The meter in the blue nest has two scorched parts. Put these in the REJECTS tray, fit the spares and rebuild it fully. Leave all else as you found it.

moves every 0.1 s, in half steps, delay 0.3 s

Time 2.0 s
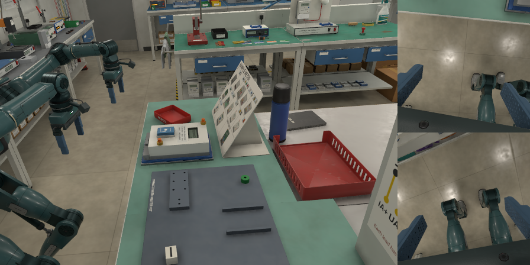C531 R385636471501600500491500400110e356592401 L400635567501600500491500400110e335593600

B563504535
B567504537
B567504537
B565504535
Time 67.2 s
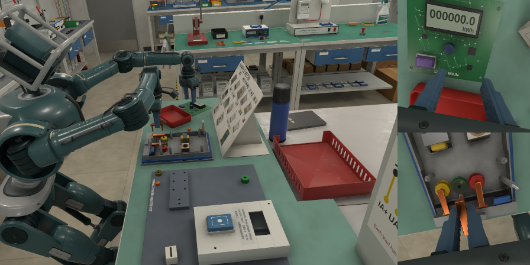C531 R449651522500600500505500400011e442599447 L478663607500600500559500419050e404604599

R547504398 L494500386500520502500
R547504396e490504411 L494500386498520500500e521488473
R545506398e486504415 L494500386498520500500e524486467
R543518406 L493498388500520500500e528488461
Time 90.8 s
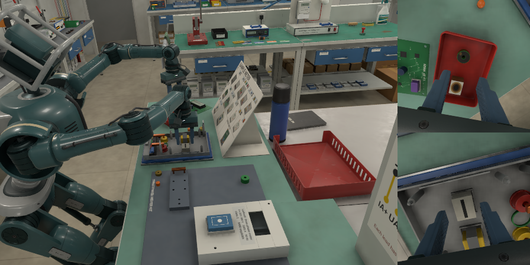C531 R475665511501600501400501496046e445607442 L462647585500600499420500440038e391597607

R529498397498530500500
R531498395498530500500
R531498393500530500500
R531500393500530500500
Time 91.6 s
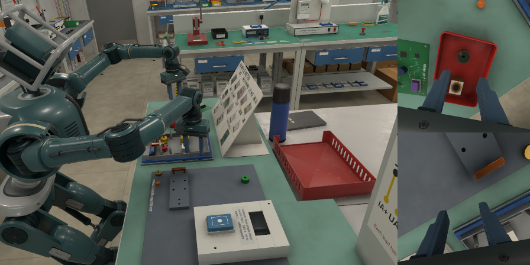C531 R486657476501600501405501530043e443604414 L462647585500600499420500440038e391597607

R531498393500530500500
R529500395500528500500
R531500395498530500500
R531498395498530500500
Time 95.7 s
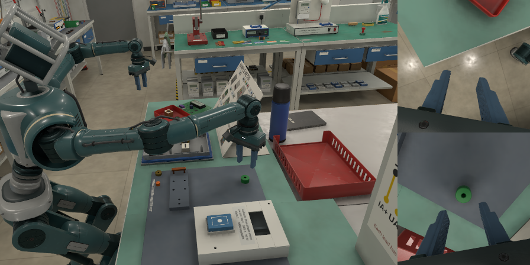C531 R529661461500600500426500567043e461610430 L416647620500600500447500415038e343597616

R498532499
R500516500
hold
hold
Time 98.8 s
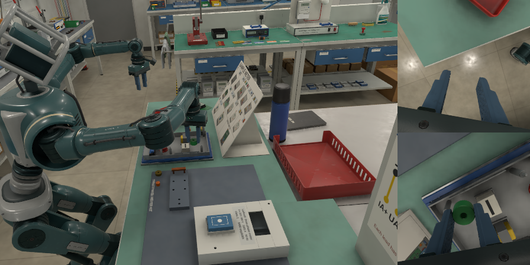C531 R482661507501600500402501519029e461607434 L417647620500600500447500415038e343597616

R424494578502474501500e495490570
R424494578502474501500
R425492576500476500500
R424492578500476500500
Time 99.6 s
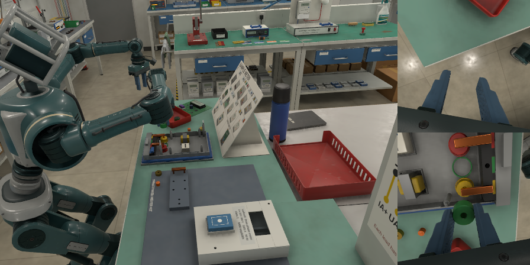C531 R450658540501600500401501483029e459603463 L417647620500600500447500415038e343598616

R437494564502480501500
R455496548500486500500
R469496530500490500500
R487498514
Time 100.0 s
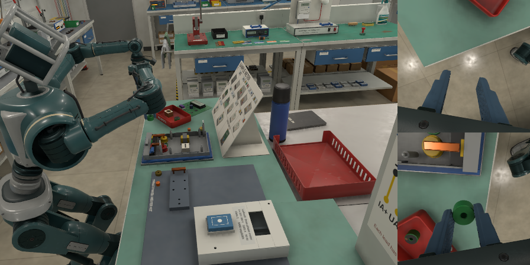C531 R434657555501600500406501465029e452603481 L416647621500600500447500415038e343597616

hold
hold
hold
hold
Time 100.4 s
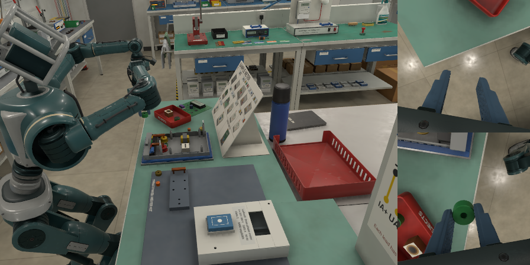C531 R429656561501600500408501460029e447603488 L417647620500600500447500415038e343598616

B500500499
B500500491
B501499476
B501498458
B502497443
B502497434
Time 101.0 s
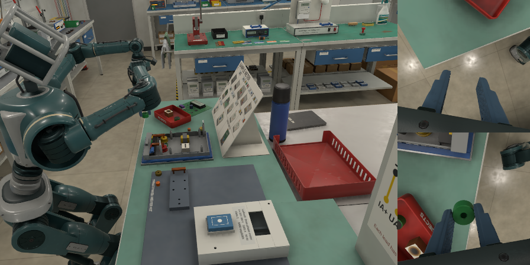C531 R430657559501600500408501461029e447603487 L419647619500600499446500416038e344598616

B502498431
B501498433
B501498439
B501498451
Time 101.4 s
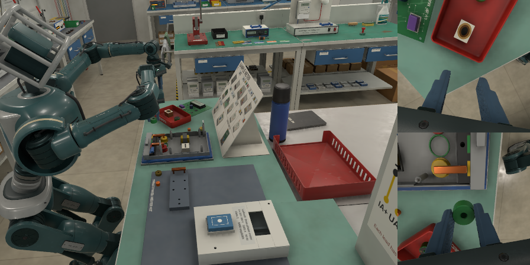C531 R442657543501600500403501477029e447603472 L441647605500600499433500426038e364598614

B501498465
B501499483
hold
hold
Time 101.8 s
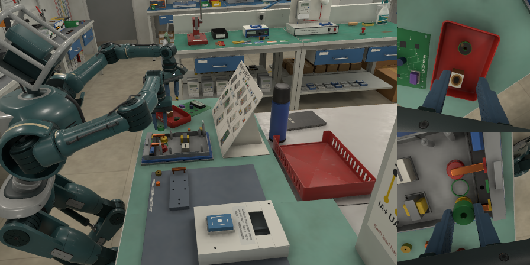C531 R451657526500600500400500494029e443603453 L460647587500600500421500438038e387597608

hold
hold
hold
hold
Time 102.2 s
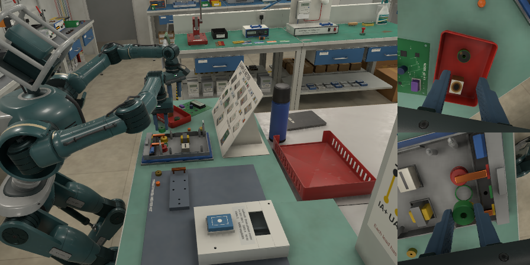C531 R452657525501600499400500495029e443603451 L462647585500600499420500439038e391598607

R500512498
R500526498
R500546498
R500560500
R500562500
R500556500
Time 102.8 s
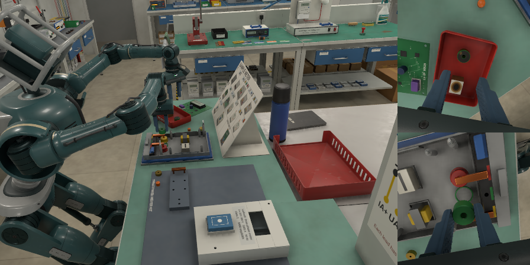C531 R452659524501600499400501495029e443604450 L462647585500600499420500440038e391598607

R500540500
R500526500
R500514500
hold
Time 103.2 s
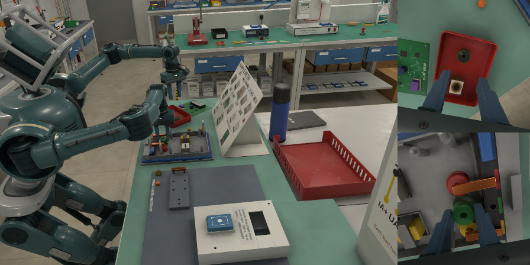C531 R452671524501600499400500495029e444610450 L462647585500600499420500440038e391598607

hold
R502502498500500500510
R502500498500500500509
hold
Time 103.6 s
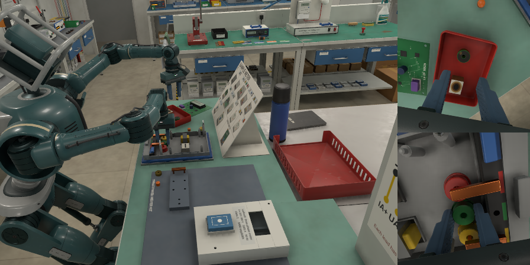C531 R452674524500600500400500495029e444612451 L462647585500600499420500440038e391597607

hold
hold
hold
hold
R500488502
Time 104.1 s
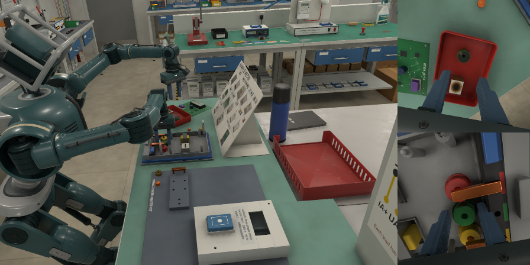C531 R452674524500600499400500495038e444612450 L462647585500600499420500440038e391598607

R500472502
R500450500
R500434496500498500500
R505426486500488500500
R512430471500474500487
R519450447500454500500
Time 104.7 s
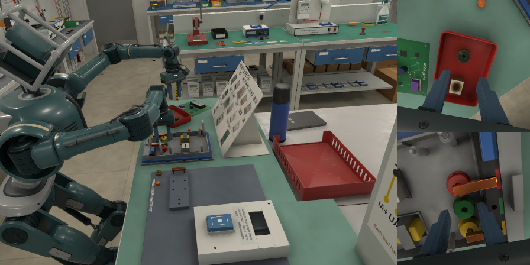C531 R452669524501600499400501495038e444609450 L462647585500600499420500440038e391598607

R526472429500440500500
R528490417500430500500
R528498415500428502500
R530500415498426502500
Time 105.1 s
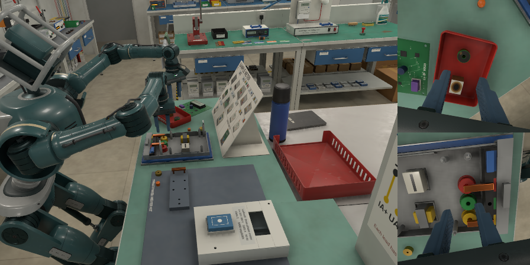C531 R454655518501600500403501477027e444603444 L462647585500600499420500440038e391598607

R530500417498426500500
R530500417500426500500
R530500417500426500500
R530502417500426500500
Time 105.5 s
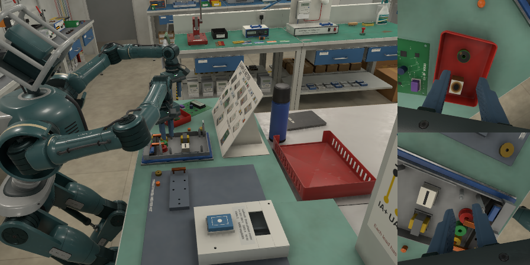C531 R460654501500600500426500432025e445605428 L462647585500600499420500440038e391598607

R528504421498430500500e483508435
R523518433498442500500e485510447
R517534449500456500500
R510540470500474500500
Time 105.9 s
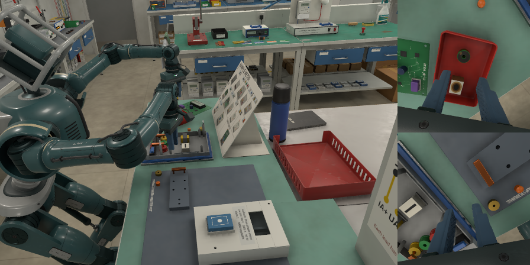C531 R467654484501600501471501404025e444607413 L462647585500600499420500440038e391598607

R505532488
R500518500
hold
hold
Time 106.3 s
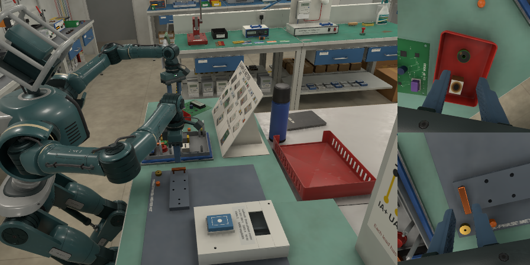C531 R471659472501600501503501400025e441611404 L462647585500600499420500440038e391598607

R500500500500498500500
hold
hold
R500510500
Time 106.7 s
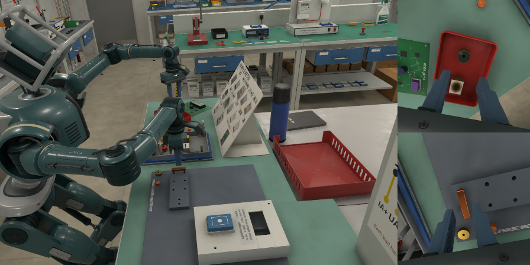C531 R471662472501600500504500400025e441612403 L462647585500600499420500440038e391598607

R500522500
R500534500
R500540500
R500538500
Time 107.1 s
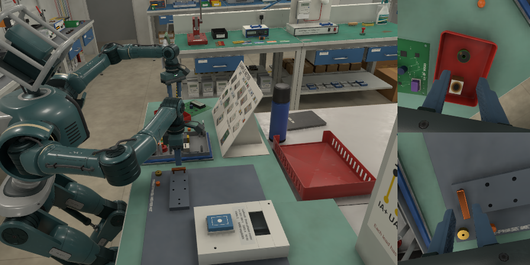C531 R471662472501600500505500400025e441612403 L462647585500600499420500440038e391598607

R500528500
R500516500
hold
hold
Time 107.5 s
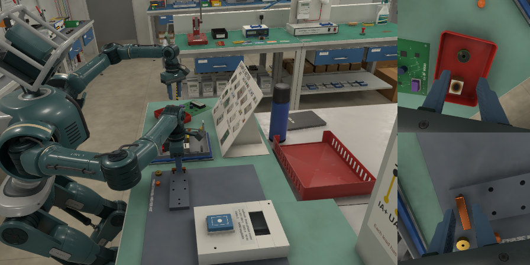C531 R471670472501600500505500400025e441616403 L462647585500600499420500440038e391598607

R500500500500500500475
hold
hold
hold
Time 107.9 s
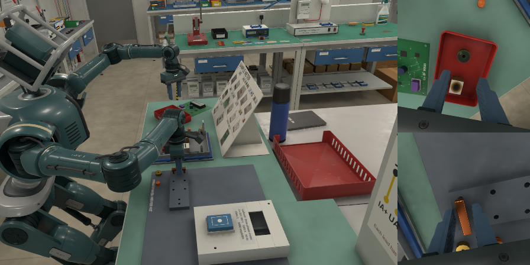C531 R471672472501600500505500400025e442617403 L462647585500600499420500440038e391598607

hold
hold
R500488500 L504504506500490500496
R500474500 L509510516500478500500
R500454502 L516520531500458500500
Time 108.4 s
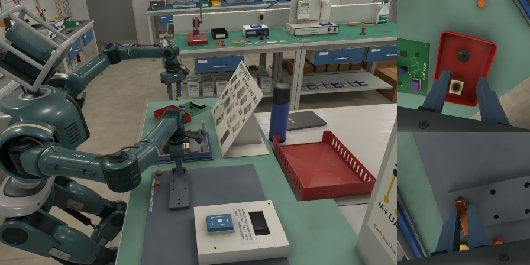C531 R471672472501600500505500400011e442617403 L462647585500600499420500440038e391598607

R500438504 L522526545500440500500
R497426510 L529532556500424500500e510508495
R491426520 L531536562500416500500
R482434539 L533538564502414498500
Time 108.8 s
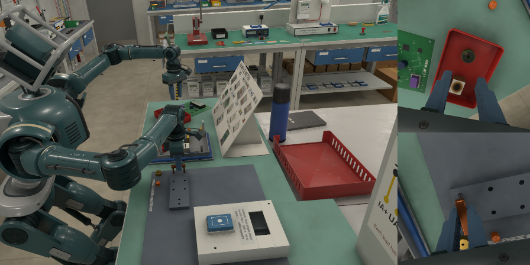C531 R471667472501600500505500400011e441615403 L463649588500600499431500428034e392599607

R475446559 L533540566502412500500
R466464576 L535538566500412498500
R462482586e512476571 L535536564500414498500e535520476
R457494592 L531534560502420498500e539520472
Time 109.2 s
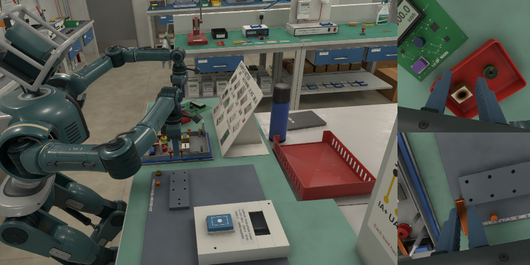C531 R469652477501600501505500400011e442608407 L469656600500600499482499402034e395602605

R459498594500500500500 L528530549502430500500e536526468
R457500594 L518522537502450500500e531522474
R457500594 L513514523500468498500
R457502592 L505506510500486498500
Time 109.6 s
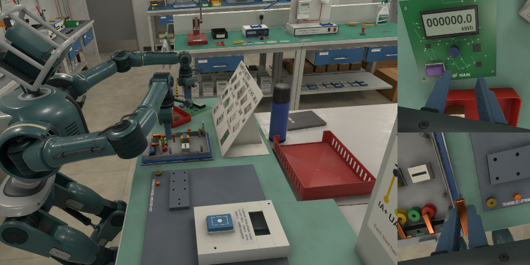C531 R461647494501600500505500400011e444603422 L476664614500600500542499409034e402606600

R462508586 L502502502500496500500
R471524567
R480540545
R491540522
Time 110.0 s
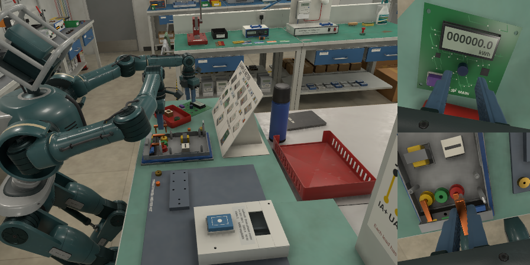C531 R452647513501600500505500400011e444601440 L479668619501600500565499424034e407610597

R496530508
R498516500
hold
hold
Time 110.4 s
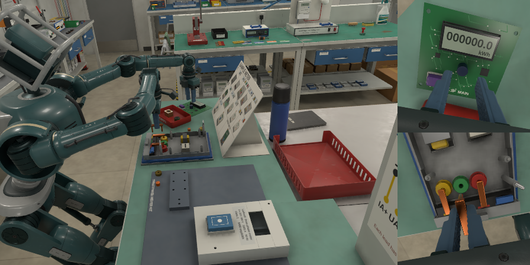C531 R447654524501600500505500400011e443604450 L479667619500600500565500424034e407610596

hold
R502510500 L500512502
R502520500 L500524502
R502534500500502500500 L500538502
R500538500 L498542500500500502500
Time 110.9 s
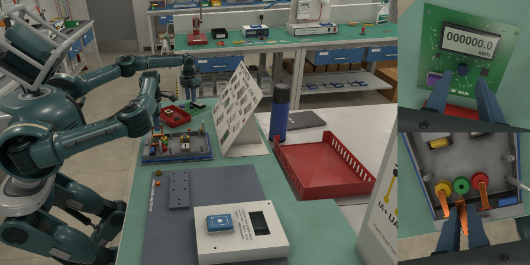C531 R447656524501600500505500400011e444605449 L479667619500600500565500424034e407610596

R500536500 L498540500
R500524500 L500530500
R498512500 L500516500
hold
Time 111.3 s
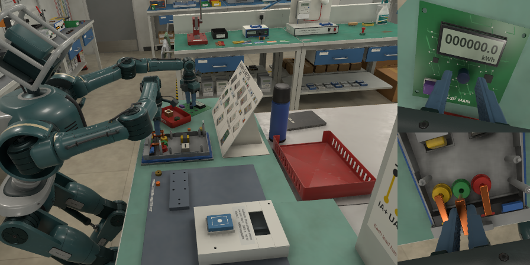C531 R447662524501600500504500400011e444609449 L478674620500600500565500424034e408613596

L500500500
L500498500500500500466
hold
L500500500
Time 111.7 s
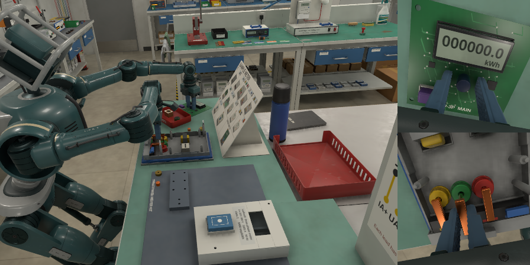C531 R447666524501600500504500400011e444610449 L478678619499600500565500424034e408616596

hold
hold
hold
hold
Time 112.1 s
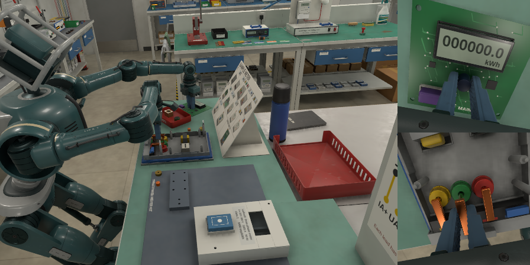C531 R447665524501600500504500400011e444610449 L478678619499600500565500424017e408616596

hold
hold
hold
L502500502
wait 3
R500506500
R500512500
